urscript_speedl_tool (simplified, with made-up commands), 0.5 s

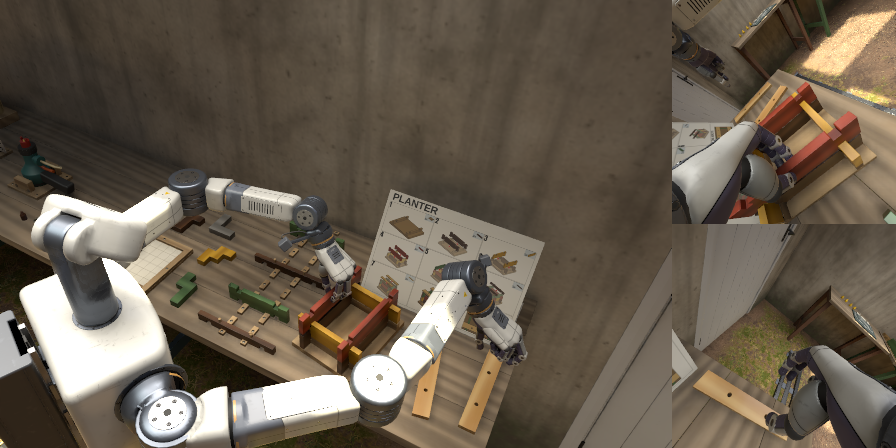R 382 999 757, 0 100 1, 88 0 -48, 54, tips 15 12 124, 24 81 125, 6 81 125, -10 40 66, -22 39 59. L 16 1031 952, -4 100 3, -73 -5 69, 8, tips 15 -34 124, 24 -58 126, 6 -57 125, -10 -43 56, -22 -42 50. Base. Camera 1994, 2 64 77, 100 -2 0

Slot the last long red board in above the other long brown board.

right: speedl(in_tool([0.000, 0.000, 0.000, 0.00, 0.00, 0.00]), a=5)
right: rq_move(112)
right: set_thumb([0.000, 0.000, 0.000])
right: set_index([0.000, 0.000, 0.000])
right: set_middle([0.000, 0.000, 0.000])
right: set_ring([0.000, 0.000, 0.000])
right: set_little([0.000, 0.000, 0.000])
left: speedl(in_tool([-0.004, 0.002, 0.018, 0.00, 0.00, 0.00]), a=5)
left: rq_move(255)
left: set_thumb([0.000, 0.000, 0.000])
left: set_index([0.000, 0.000, 0.000])
left: set_middle([0.000, 0.000, 0.000])
left: set_ring([0.000, 0.000, 0.000])
left: set_little([0.000, 0.000, 0.000])
set_base([0.000, 0.000, 0.000])
